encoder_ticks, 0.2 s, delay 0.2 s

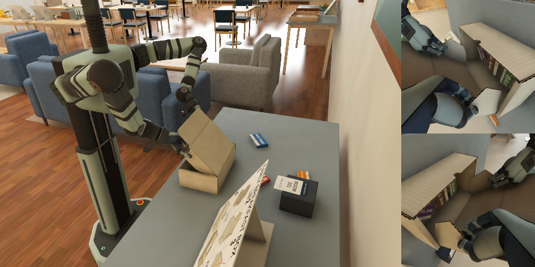R joints 118 20 14 132 -33 56 -134, 472 -109 149, 76 -24 -61, 29 96 -2, 0, tips 11 35 102, 18 45 103, 6 45 103, -8 36 46. L joints 98 45 47 132 -8 53 -147, 472 101 147, 75 22 -62, -26 96 2, 0, tips 12 -35 102, 18 -46 103, 6 -46 102, -9 -36 47. Torso joints 798. Base. Camera 854 -871 761, -35 78 -52, 92 38 -4
3387,2276,2208,3554,1669,2685,523,0,11,35,102,18,45,103,6,45,103,-8,36,46,3165,2565,2580,3549,1959,2646,370,0,12,-35,102,18,-46,103,6,-46,102,-9,-36,47,798,0,0,2048

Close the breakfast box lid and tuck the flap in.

3383,2276,2208,3551,1670,2682,527,0,12,34,102,18,46,103,7,45,103,-8,36,45,3167,2562,2580,3547,1973,2643,386,0,18,-65,83,17,-33,97,4,-35,96,-9,-36,47,797,0,0,2048
